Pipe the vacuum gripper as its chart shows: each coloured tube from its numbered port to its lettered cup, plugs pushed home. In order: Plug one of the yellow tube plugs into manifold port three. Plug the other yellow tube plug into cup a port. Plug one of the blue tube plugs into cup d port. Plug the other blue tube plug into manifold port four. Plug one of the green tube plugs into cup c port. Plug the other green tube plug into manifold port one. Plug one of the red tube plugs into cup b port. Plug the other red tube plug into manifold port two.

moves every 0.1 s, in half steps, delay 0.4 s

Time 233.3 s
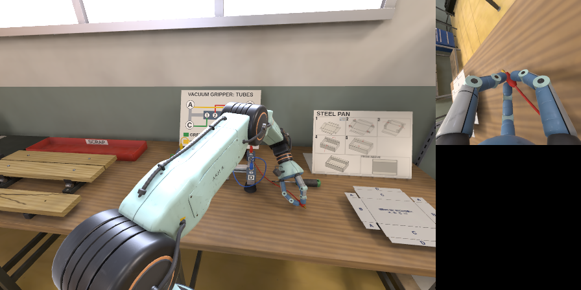C528 R572630387524567430478574564011t500488645i513506646m487506646e515546368

hold
R499496503t500500501m509498496
R499476515506498504500t500503499i493497496m508497497
R499450530513496508500
R499430540521496512500i492497496
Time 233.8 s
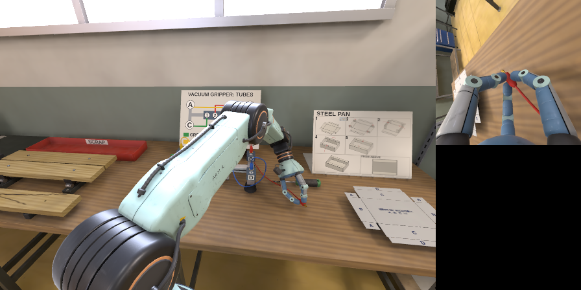C528 R572630387524567430478574563011t500488645i512506646m487506645e515546368

R495420548526496515500m508498496
R487416551526494517500i492498496
R480414553528492516500
R471416554528494516500
R464422550527494518500i492499496
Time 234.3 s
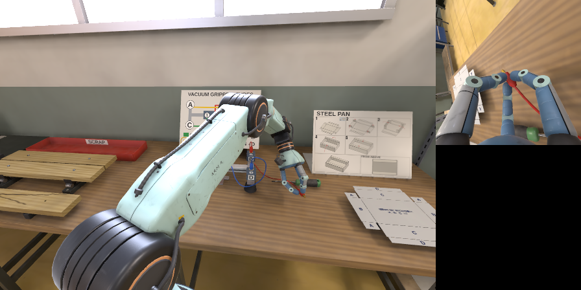C528 R571618394521576438472565571010t500489644i513505645m487505646e514536365

R457428548527494518500
R450430548528494516500m509498496
R442432547529494518500
R437438544529494518500
R430446542529494518500
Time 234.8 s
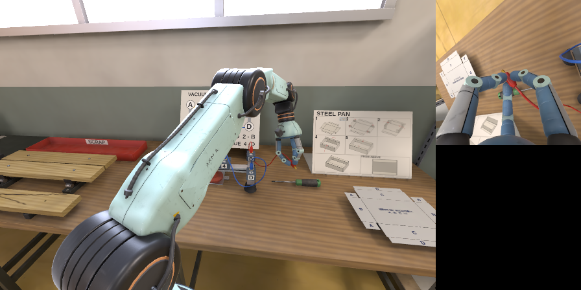C528 R564596409511592461459540582010t500489644i513505645m487505645e510522361

R423452542529494518500m509498496
R418458540529494518500
R413464537529494518500
R410474534529494518500i491499497
R409484532529494518500
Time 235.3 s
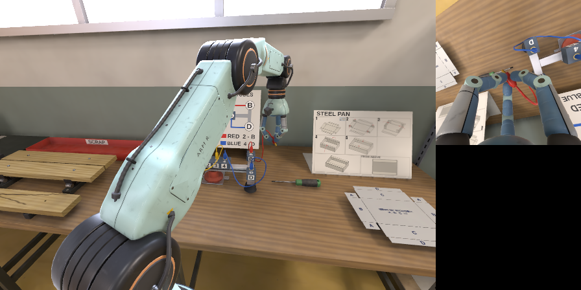C528 R546580422498599487449510586010t500489644i513505645m487505645e502508355

R406496529529494518500t500501500m509499496
R406506527529492518500
R407520524527492518500
R410532521527494518500
R417550517529494518500
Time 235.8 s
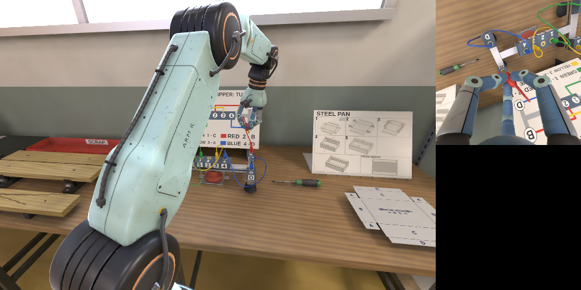C528 R522573432482598513445479581010t500489644i513506646m487505645e492496347

R424562512529494518500
R440574509526494517500i490499496
R458578506524494515500
R475574500521494512500
R487566498518496511500m510499496
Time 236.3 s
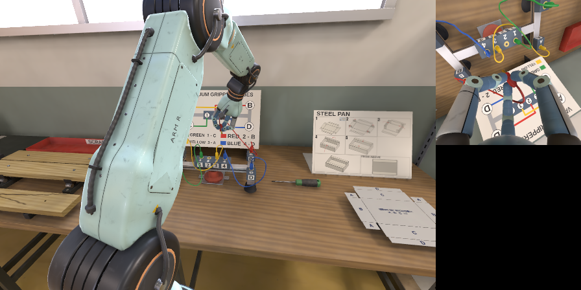C528 R497580439466587536446451568010t500489645i513506646m487506645e487491343

R493554498513498508500
R497544499508498506500
R499524498
R499510498
hold
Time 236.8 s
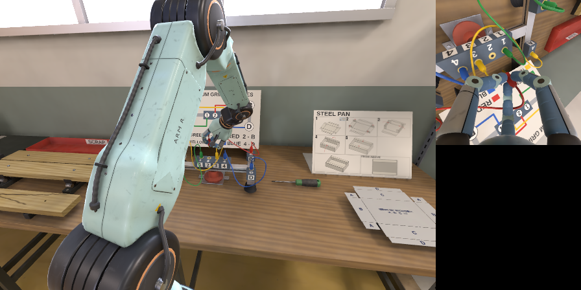C528 R488598440454574550450432554010t500489645i512506646m487506645e490497349

hold
Rt500500499
hold
R501502502
R501514502t500501500i492496496m507497497
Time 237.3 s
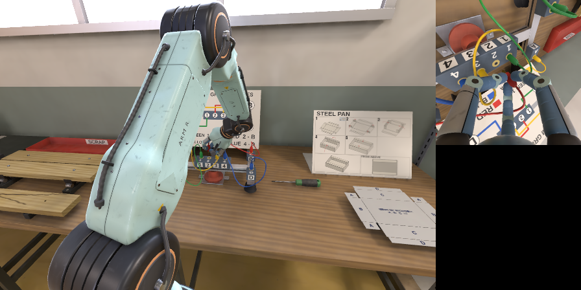C528 R488603440452571551451430552010t500489644i512506646m487506645e491498351

R501526502499502498500
R501524502i492497496
R500516500
R499508498
Rt500502499m508499497
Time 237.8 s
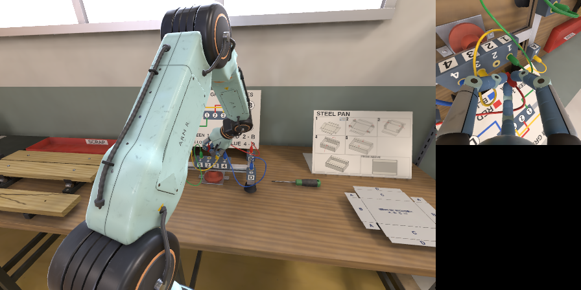C528 R488605441453572551451430552010t500489644i513505646m487505645e491500352

R500500500i492499497
hold
hold
R502502499500498500500i492498496
R502506499503496501500
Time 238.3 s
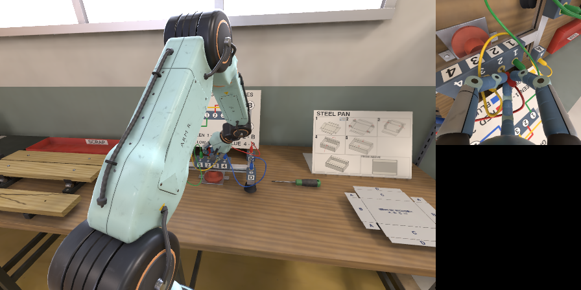C528 R488608441453572552451430552010t500489644i512505646m487505646e492501353

R500506500
R500506500i491497496m509497496
R500506500
R500506500
hold
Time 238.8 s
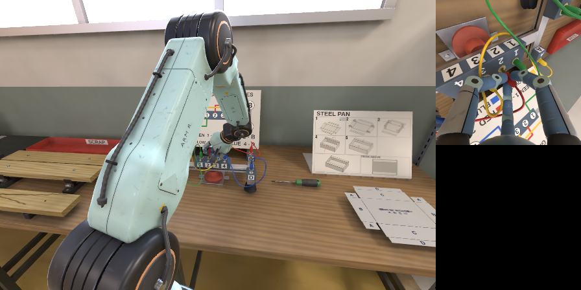C528 R488609441452571551450430551010t500490644i512505646m487505646e492502354

hold
hold
hold
hold
R498500501499500498500t500503499i490496495m510497495
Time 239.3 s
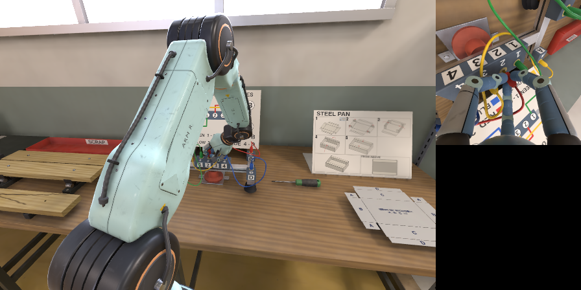C528 R488610441452571552450430551009t500490644i512505646m487505646e493502354

R498500501499500496500
R498500501496500495500i489496495m511497495
R499502503496500493500
R498504501504500492500
R499506496511500496500m511496495
R503506495511500507500
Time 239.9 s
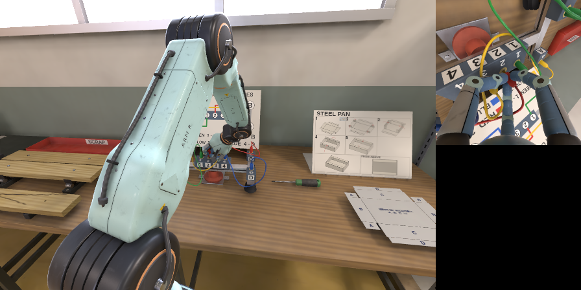C528 R488609441454573551448432551008t500491644i512505646m487505645e492502354

R506508498504500518500
R504506505492500515500
R501504508483500506500
R496502506484498490500t500502499
R492502502494498483500
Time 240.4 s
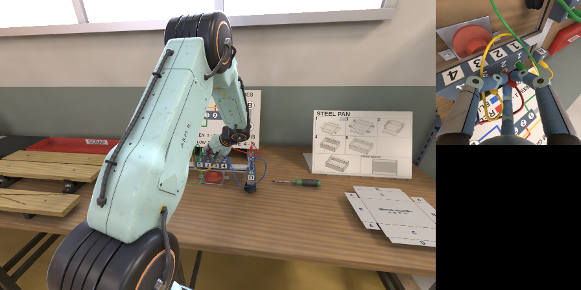C528 R488610440452569554450427548008t500491644i512505646m487505645e493502354

R496504499506500487500
R499506496514500498500
R501506497508500504500
R503504501498500507500
hold
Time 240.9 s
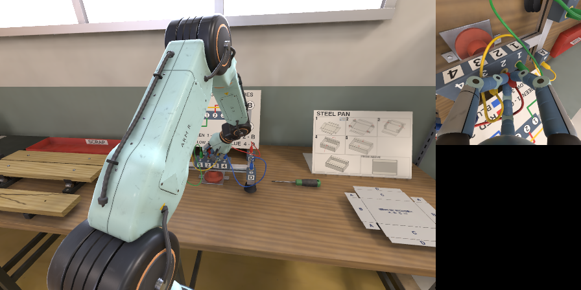C528 R488610441456575550446434552008t500491643i512506646m487505645e491502354

hold
hold
hold
hold
hold
